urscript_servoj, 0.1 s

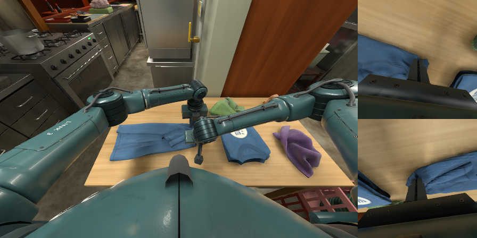R joints 84 29 -112 122 47 -77 99, 397 -77 832, 42 0 -91, -8 100 -4, 3. L joints 75 -3 -90 63 76 -84 -109, 488 -68 828, 0 0 -100, 9 -100 0, 3. Torso joints 380. Base. Head 0 49. Camera 108 0 1305, 66 0 -75, 0 -100 0
servoj([1.4694, 0.4979, -1.9544, 2.1338, 0.8151, -1.3444, 1.7324]) # right
rq_move(248) # right
servoj([1.3063, -0.0448, -1.5712, 1.0912, 1.3262, -1.4594, -1.9031]) # left
rq_move(248) # left
set_torso([0.380])
set_base([0.000, 0.000, 0.0000])
set_head([0.0013, 0.8512])

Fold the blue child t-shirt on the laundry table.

servoj([1.4965, 0.4906, -1.9206, 2.1565, 0.8615, -1.3780, 1.7310]) # right
rq_move(252) # right
servoj([1.3345, -0.0180, -1.5503, 1.1300, 1.3423, -1.4937, -1.8974]) # left
rq_move(251) # left
set_base([0.000, 0.000, -0.0001])
set_head([0.0024, 0.8509])
